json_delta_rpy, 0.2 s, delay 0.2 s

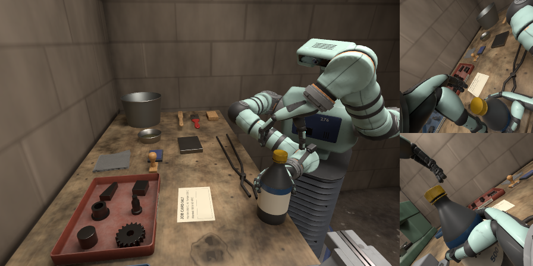R 663 25 97, 90 43 -8, 43 -90 1, 71, tips 17 1 105, 21 85 103, 6 83 106. L 655 18 226, 1 0 -100, -40 92 -1, 76, tips 13 5 105, 20 -84 105, 5 -84 105. Camera 1140 152 455, -72 -57 -40, -62 78 -1

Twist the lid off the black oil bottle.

{"right": {"position": {"x": 0.6, "y": -0.3, "z": -3.1}, "grip": 0.70}, "left": {"position": {"x": -1.0, "y": -0.4, "z": -10.5}, "grip": 0.80, "thumb": {"thumb_x": 0.0, "thumb_y": -2.6, "thumb_z": 0.1}, "index": {"index_x": 0.0, "index_y": 1.8, "index_z": 0.1}, "middle": {"middle_x": 0.0, "middle_y": -1.4, "middle_z": 0.0}}}
